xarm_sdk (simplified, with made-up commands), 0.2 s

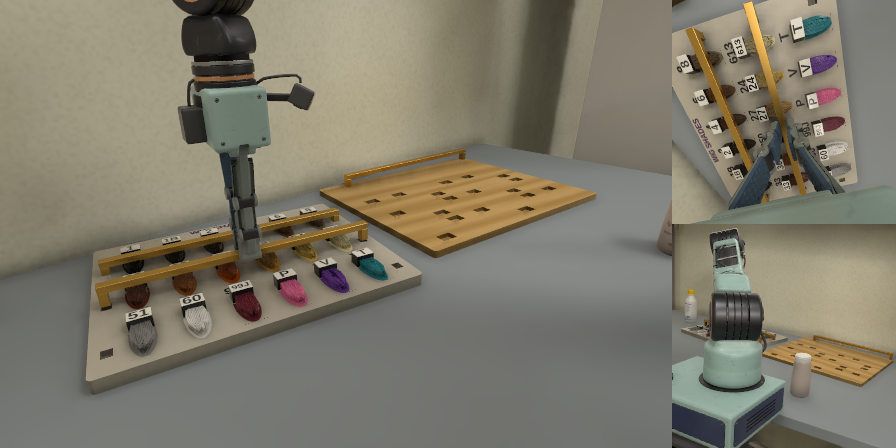R 581 400 56, 0 0 -100, -98 20 0, 11. Base. Camera 147 594 275, 73 -56 -40, -62 -78 -4
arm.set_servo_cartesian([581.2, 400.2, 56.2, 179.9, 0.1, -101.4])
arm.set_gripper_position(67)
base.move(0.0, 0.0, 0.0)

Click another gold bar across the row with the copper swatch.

arm.set_servo_cartesian([581.2, 400.2, 54.2, 179.9, -0.3, -100.9])
arm.set_gripper_position(1)
base.move(0.0, 0.3, 0.0)
